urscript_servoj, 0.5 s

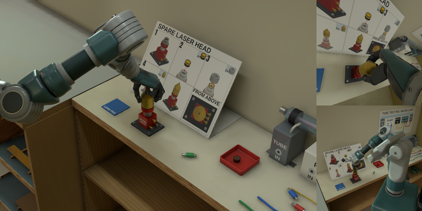R joints -42 133 10 108 69 -57 121, 513 -405 128, 1 0 -100, 46 -89 0, 42, tips 14 18 124, 24 75 125, 6 75 125, -10 42 56, -22 42 51. Torso joints 728. Base. Camera -966 -790 1222, 78 18 -59, 24 -97 1
servoj([-0.7275, 2.3226, 0.1738, 1.8909, 1.2016, -0.9932, 2.1168])
rq_move(144)
set_thumb([0.014, 0.018, 0.124])
set_index([0.024, 0.075, 0.125])
set_middle([0.006, 0.075, 0.125])
set_ring([-0.010, 0.042, 0.056])
set_little([-0.022, 0.042, 0.051])
set_torso([0.728])
set_base([0.000, 0.000, 0.0000])

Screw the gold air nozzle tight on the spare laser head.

servoj([-0.5450, 2.1767, -0.0146, 1.9340, 0.9859, -0.5882, 1.5861])
rq_move(100)
set_thumb([0.015, 0.011, 0.124])
set_index([0.024, 0.083, 0.125])
set_middle([0.007, 0.084, 0.126])
set_ring([-0.010, 0.040, 0.061])
set_little([-0.022, 0.040, 0.054])
